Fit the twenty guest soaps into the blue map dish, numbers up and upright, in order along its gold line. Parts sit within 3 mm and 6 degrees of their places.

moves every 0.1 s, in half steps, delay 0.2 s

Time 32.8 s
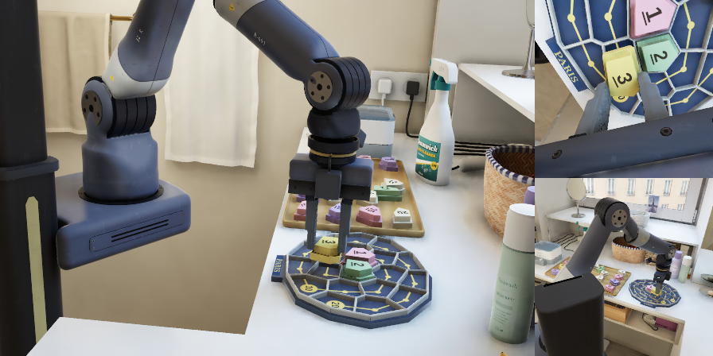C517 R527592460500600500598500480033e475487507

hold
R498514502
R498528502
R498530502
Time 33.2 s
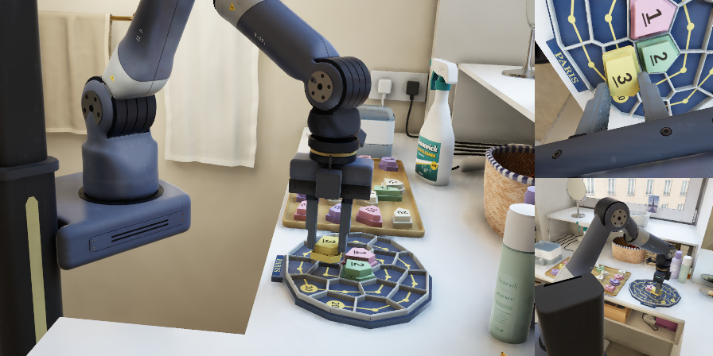C517 R527594460500600500598500480033e475487507

R500522502
R500514502
R498510502
R498510502
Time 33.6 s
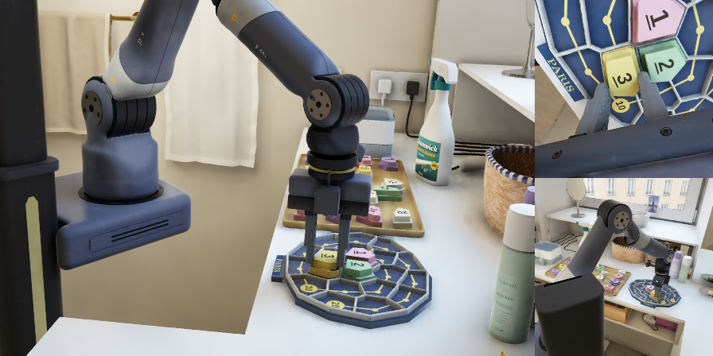C517 R527598460500600500598500480033e477489506

R500508502500500500510
R500502502500500500503
hold
R500500502
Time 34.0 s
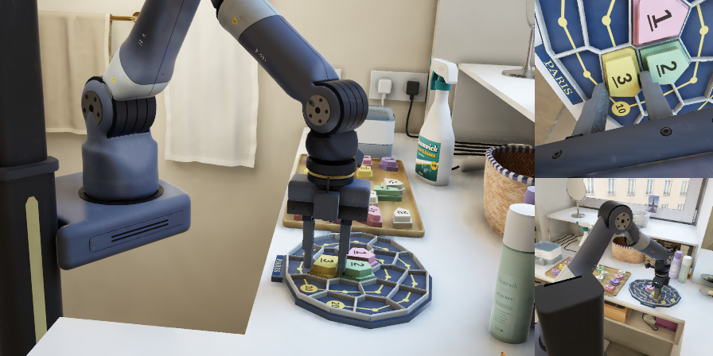C517 R527599460500600500598500480036e478490505

hold
hold
hold
hold
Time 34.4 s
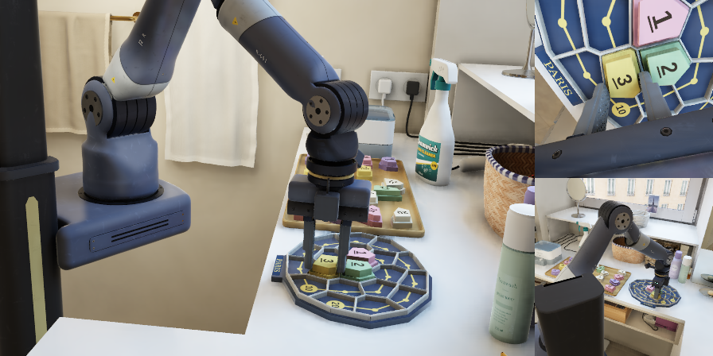C517 R527600460500600500598500480036e478490505

R500478500
R501458506500500500507
R503454528
R507462556
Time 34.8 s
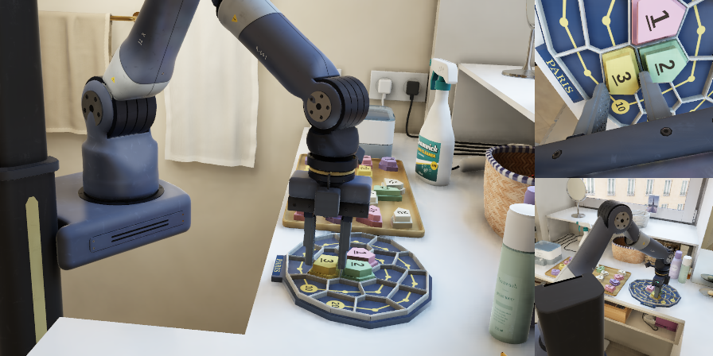C517 R527594461500600500598500480043e476488507

R512472581500498500500
R516478597
R516484601
R515490603502498500500
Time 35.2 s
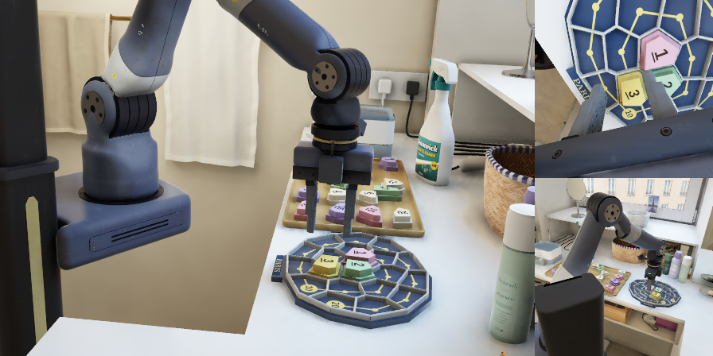C517 R530588478500600499598500481043e474482516

R515494603
R515494603
R515498603
R516500601502498500500
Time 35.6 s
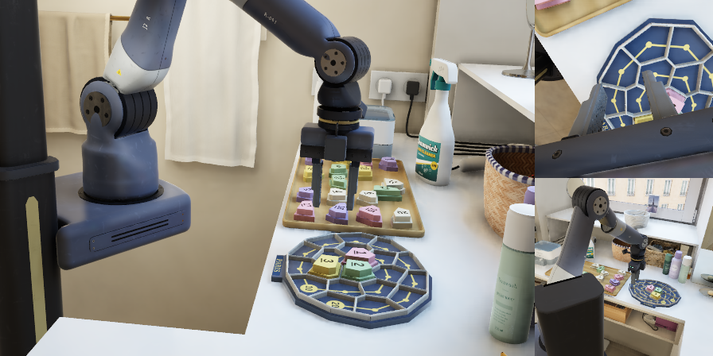C517 R533587501500600500598500482043e472478527

R516502601
R515504603500498500500
R514506601500498500500
R516510601502498500500
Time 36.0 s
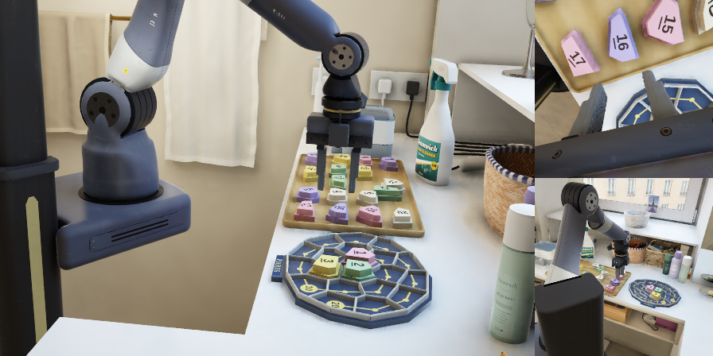C517 R536588520500600500599500483043e472477536

R516514595502498500500
R512516583
R508514564
R505512542
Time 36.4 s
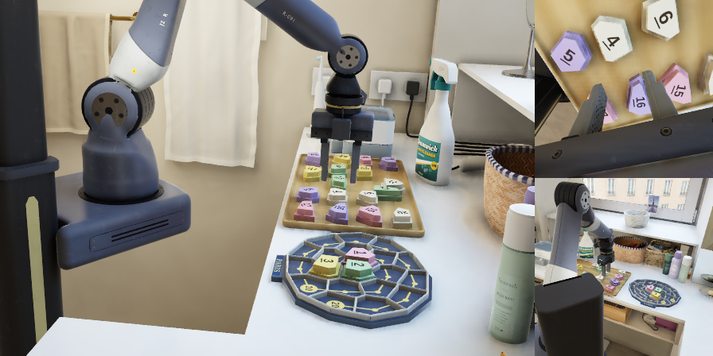C517 R540591542500600500599500484043e475478543

R502506520
hold
hold
R500500498500498500500
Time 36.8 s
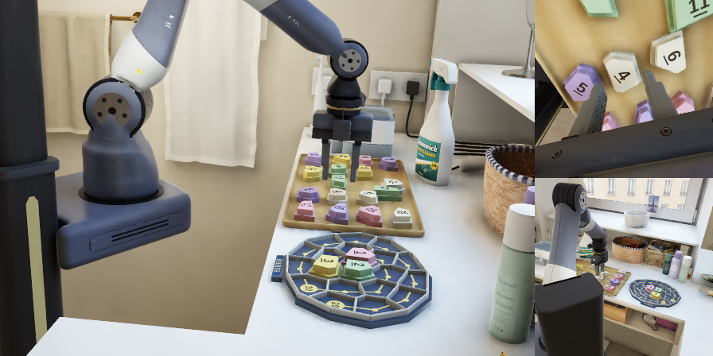C517 R540592546500600500599500484043e477479545

hold
R498510500
R498528500
R498536502
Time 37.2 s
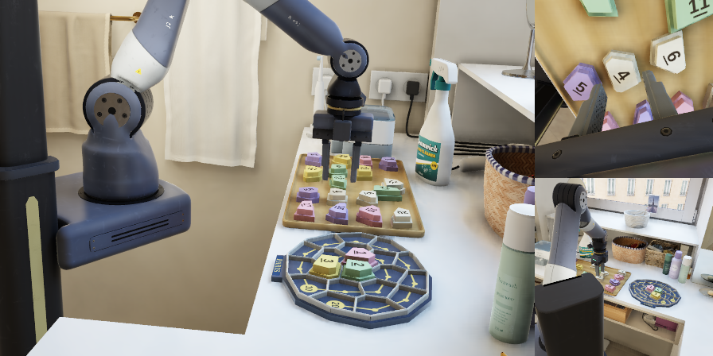C517 R540593546500600500599500485043e477479545

R498532500
R500520500
hold
hold
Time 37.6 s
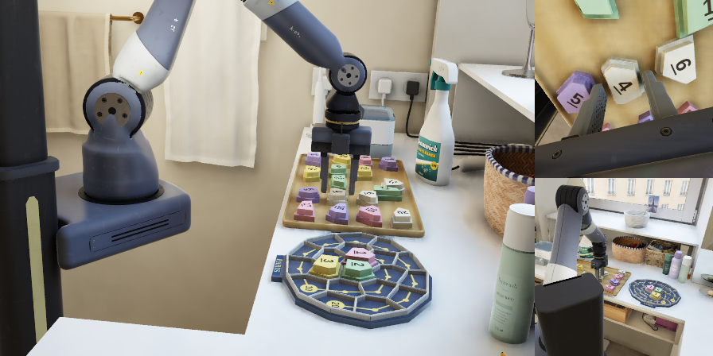C517 R540600546500600500599500485043e481481545

R498500500500500500485
R498500500
hold
hold
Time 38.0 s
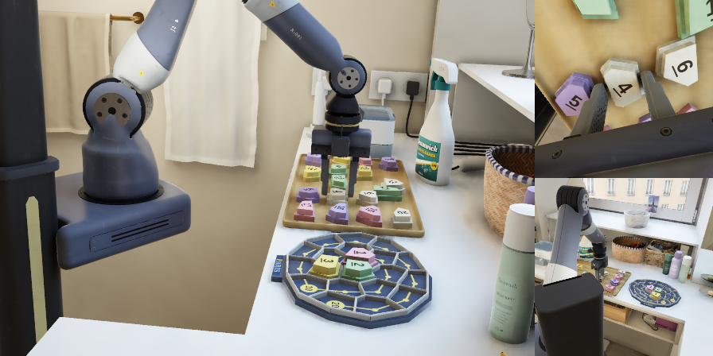C517 R540600546500600500599500485031e481481545

hold
R500498500500500500495
hold
hold
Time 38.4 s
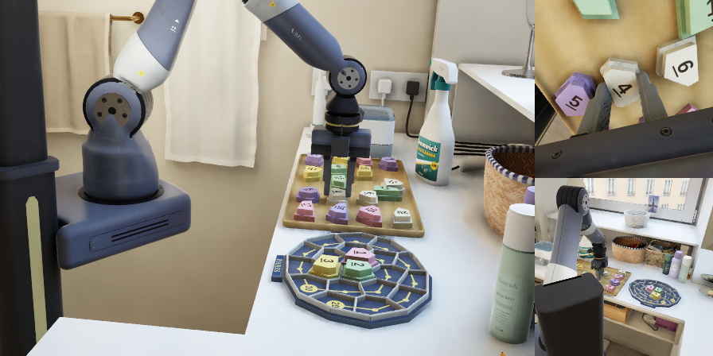C517 R540600546500600500599500485031e481481545

hold
hold
R498500498
hold
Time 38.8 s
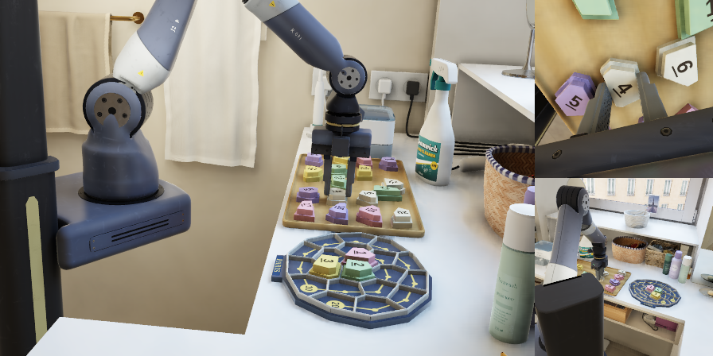C517 R540600546500600500599500485031e481482545

hold
hold
R500486498
R500472498
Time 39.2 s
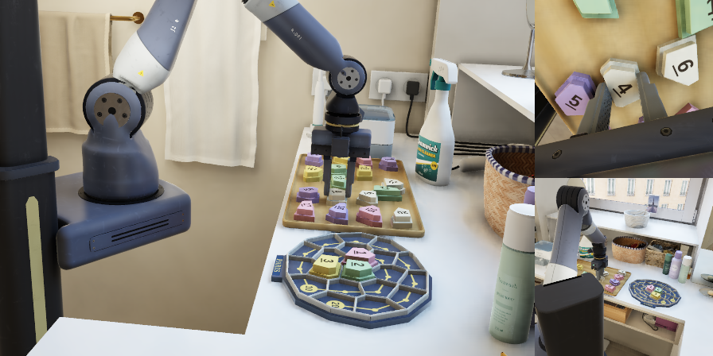C517 R540600546499600500599500485031e481481545

R500462500
R500458496
R495460476500504500500
R492466451500508500500
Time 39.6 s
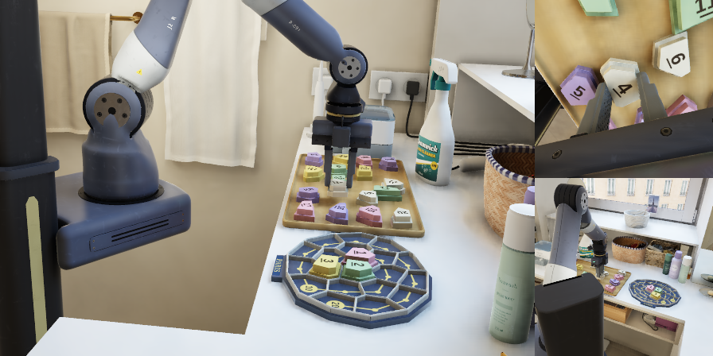C517 R540592545500600500599500485031e477479545

R489474427500510500500
R487480411500510500500
R486488405500510500500
R486492405500512500500
